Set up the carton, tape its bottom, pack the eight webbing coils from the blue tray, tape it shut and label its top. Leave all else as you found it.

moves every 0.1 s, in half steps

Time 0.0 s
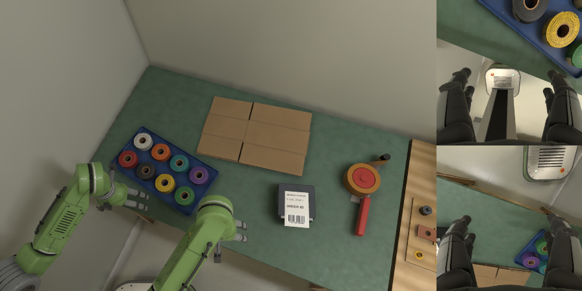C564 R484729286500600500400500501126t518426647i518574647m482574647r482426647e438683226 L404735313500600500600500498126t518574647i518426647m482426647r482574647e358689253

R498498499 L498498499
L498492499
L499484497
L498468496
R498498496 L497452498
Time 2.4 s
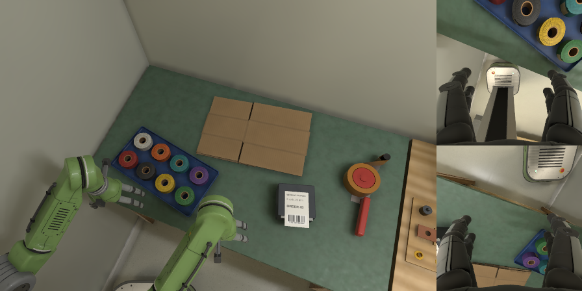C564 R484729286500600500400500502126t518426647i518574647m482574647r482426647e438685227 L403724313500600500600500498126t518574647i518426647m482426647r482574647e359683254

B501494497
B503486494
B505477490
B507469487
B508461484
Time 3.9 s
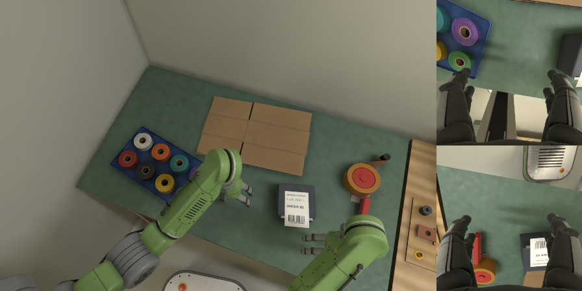C564 R567729272500600500402500521126t518426647i518574647m482574647r482426647e510685222 L493724314499600500598500479126t518574647i518426647m482426647r482574647e437683264

B509454481
B508460483
B507466486
B506474489
B504482492
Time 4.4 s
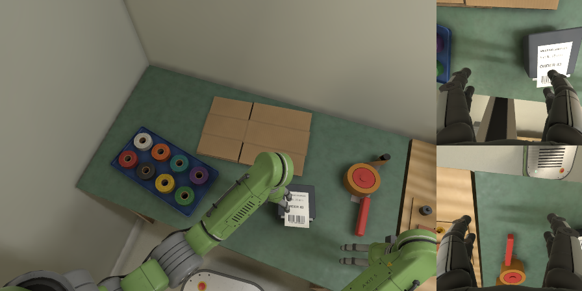C564 R591729264500600500404500526126t518426647i518574647m482574647r482426647e531685218 L520724311499600500596500473126t518574647i518426647m482426647r482574647e461683264

B502491496
hold
hold
hold
hold
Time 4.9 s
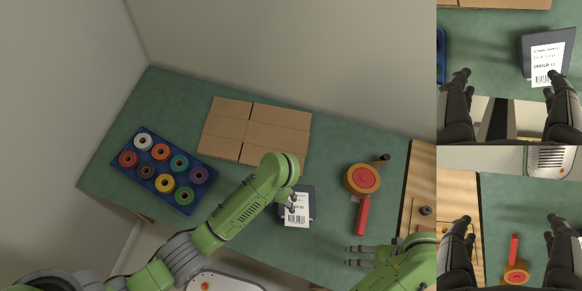C564 R593729263500600500404500527126t518426647i518574647m482574647r482426647e533685218 L522724310500600500596500473126t518574647i518426647m482426647r482574647e463683264

hold
hold
hold
hold
hold
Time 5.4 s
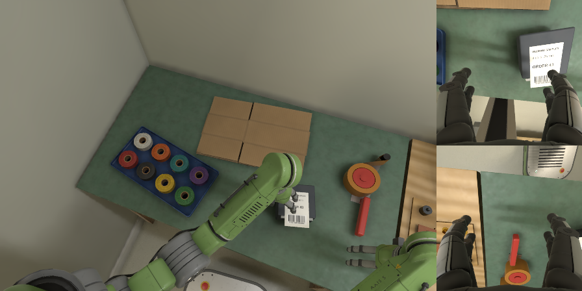C564 R594729263500600500404500527126t518426647i518574647m482574647r482426647e534685218 L523724310500600500596500473126t518574647i518426647m482426647r482574647e464683264

hold
R511498513502490492500t500503500i500497500m500497500r500503500 L502500517507500495500t500497500i500503500m500503500r500496500
R533496523503478479500t500509500i500491500m500491500r500509500 L503498543517500494500t500491500i500509500m500509500r500491500
R576484521494472455500t500512500i500488500m500488500r500512500 L490492594539496497500t500488500i500512500m500512500r500488500
R616466507481472433500t500510500i500489500m500489500r500511500 L471482635559490502500t500489500i500511500m500511500r500489500
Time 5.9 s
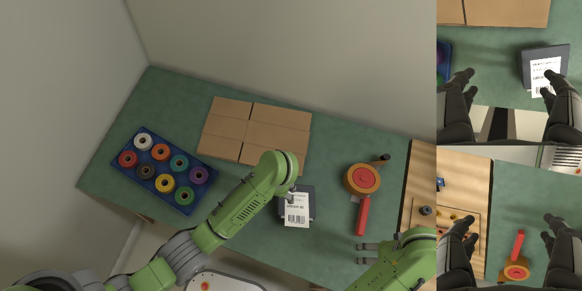C564 R602728267516599500402516515115t518434647i518565647m482565647r482435647e535687219 L522724321502599513596502474115t518566647i518434647m482434647r482565647e464685266

R632440488467476421500t500508500i500489500m500489500r500511500 L450462651569484508500t500492500i500511500m500511500r500489500
R626416469459484419500t500506500i500489500m500489500r500511500 L434442647573482517500t500494500i500511500m500511500r500489500
R611390460455490419500t500505500i500489500m500489500r500511500 L424422632574482524500t500495500i500511500m500511500r500489500
R595370460451492421500t500506500i500489500m500489500r500511500 L420406615573484526500t500495500i500511500m500511500r500489500
R573352468449494424500t500507500i500489500m500489500r500511500 L423386599573486530500t500493500i500511500m500511500r500489500
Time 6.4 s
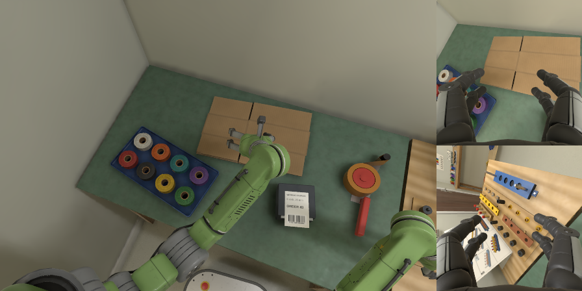C564 R635704259575561476435574483088t518445647i518549647m482549647r482451647e536690222 L506707359483572568596526496088t518555647i518451647m482451647r482549647e462688267

R554342478446494425500t500508500i500489500m500489500r500511500 L425374582572486535500t500492500i500511500m500511500r500489500
R532334493443494426500t500508500i500496500m500496500r500504500 L433360565572488539500t500491500i500504500m500505500r500495500
R511332509441494429500t500509500i500495500m500495500r500505500e499502506 L441350547571490541500t500491500i500505500m500505500r500495500
R489330524440496431500t500509500 L455342527571492545500t500491500
R469336538438496435500t500500499i500494499m500494499r500506499 L467336509571492550500t500501499i500506499m500506499r500494499
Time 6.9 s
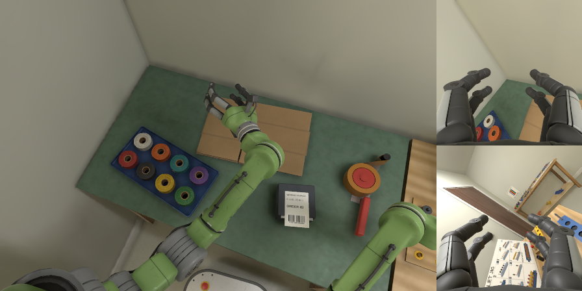C564 R643660259594490468487579440065t518458647i518539647m482539647r482461647e537691224 L490669376461510592582549529065t518542647i518461647m482461647r482539647e461690268

R450346554437498436500t500510498i500480496m500480496r500520496 L486334488569494556500t500491499i500519497m500519497r500481497
R438356568435498437500t500502500i500498500m500498500r500502500 L508336470568496562500t500498500i500502500m500502500r500498500
R423374585432498438500i500505501m500505501r500495501 L531348453563496566500t500497500i500496500m500496500r500504500
R414392598431500440500t500498501 L551362444561496570500m500490501r500510501
R404414611429502443500i500506500m500506500r500494500 L573384438557498574500
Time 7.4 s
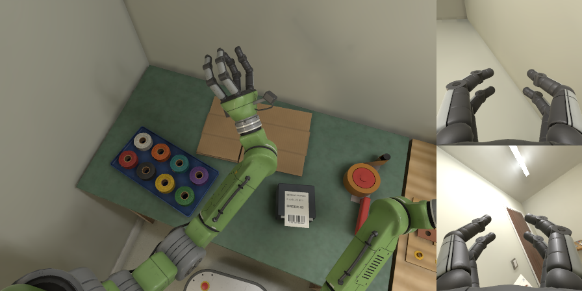C564 R627623280573432494519529406058t518462647i518536647m482536647r482464647e537693226 L494627367473441576549559564058t518538646i518464646m482464646r482535646e461692269

R400434622428504445500 L588408435552496578500
R401464632424506447500 L604440440543494582500
R404490639422508451500 L612470449536494585500
R421524641421506461500 L614512473523494589500
R439552643422502476500 L605552505505494588500
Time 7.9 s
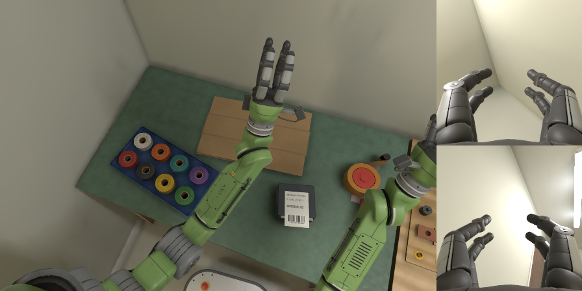C564 R604615313543418538513464408060t518462647i518538646m482538646r482462646e537694229 L520612354519416551508553584060t518538646i518462646m482462646r482538646e459693269

R462580635427494499500 L573590549474502570500
R475602624431488520500e493478505 L538616579444508549500e487502499
R473620611433486528500e492482507 L512636583428508537500e484512500
R461630600435486529500e493490512 L496646571422504531500e487512499
R447640585432486530500e497500510 L482658552420500528500e482504495
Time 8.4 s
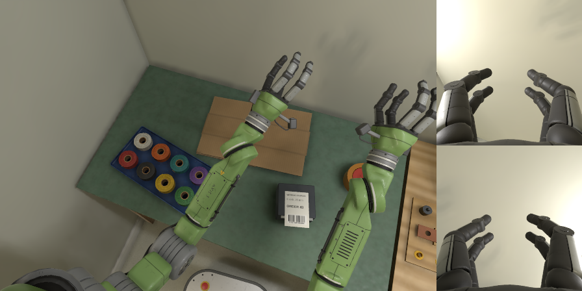C564 R595645349542465584528417452060t518462647i518538646m482538646r482462646e536691231 L535646372558466574478581554060t518538646i518462646m482462646r482538646e454695269

R436640567430484529500 L466658536419496525500
R427644546429484526500 L451658513420492523500
R421646526429484524500 L438654495420490523500
R415642504428484521500 L430648474423486522500
R412640484426482517500 L422640455423484522500
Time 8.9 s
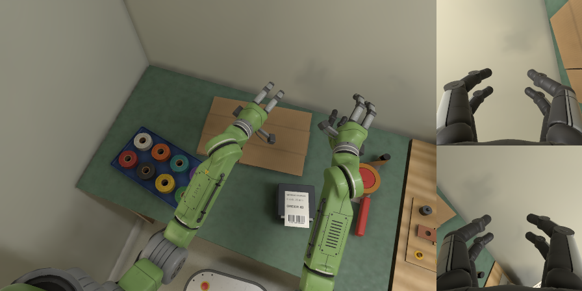C564 R576685361531531590550414512060t518462647i518538646m482538646r482462646e533688233 L522689375552535578459590487060t518538646i518462646m482462646r482538646e449694266

R414632462422482511500 L417630436423484522500
R416620442423482506500 L414614421425484522500
R418604425423482502500 L414598405427484523500
R424588412425480498500 L413580395429486524500
R430568402426476497500e490478517 L413562386433490524500e494484499
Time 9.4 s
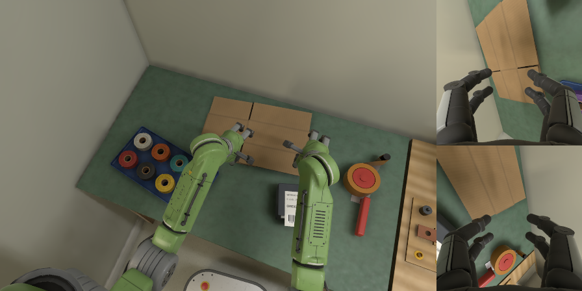C564 R554717344517583554547445569060t518462647i518538646m482538646r482462646e530681236 L499719353531585543451553431060t518538646i518462646m482462646r482538646e444690261

R432554398429472496500 L416546385438494524500
R439536405436470495500 L424528396448498523500
R448520415445468496500 L431514407455502522500
R454508427453466498500e491500520 L440504419461506519500
R460502440459466499500 L448498433470506515500
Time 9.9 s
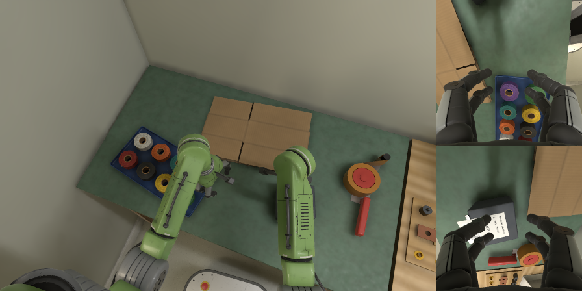C564 R539726321513599512524486596060t518462647i518538646m482538646r482462646e527677238 L481726328514599505447512416060t518538646i518462646m482462646r482538646e440685257

R476500465475478499500e494506515 L469498461483504509500e493472492
Re498504508 L490500485
L500500496497502501500
hold
hold
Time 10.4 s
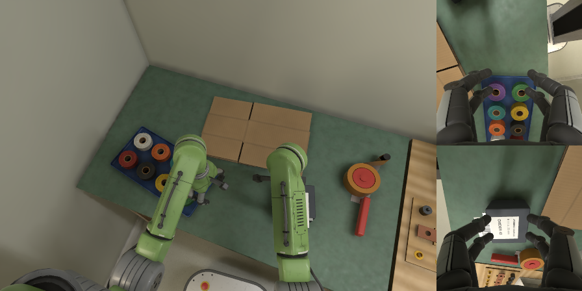C564 R535726315512599499511500599060t518462647i518538646m482538646r482462646e527678240 L475726321509599494444500417060t518538646i518462646m482462646r482538646e439681255

hold
hold
R499498495
L501500498
hold
hold
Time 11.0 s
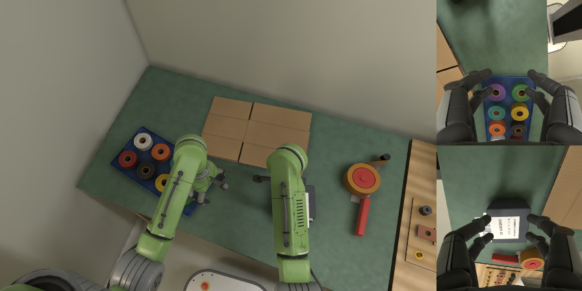C564 R535726315512599498511500599060t518462647i518538646m482538646r482462646e527678240 L475726321509599494444500417060t518538646i518462646m482462646r482538646e439681255

L501498498
hold
L500508496
L500524496
L503548495
L503570495
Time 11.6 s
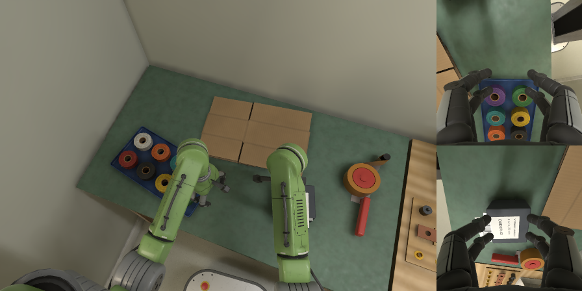C564 R535726315512599498511500599060t518462647i518538646m482538646r482462646e527678240 L476734320509599494444500417060t518538646i518462646m482462646r482538646e439684255

L503582495
L503580495
L503570495
L500558496
R496500495 L495542501
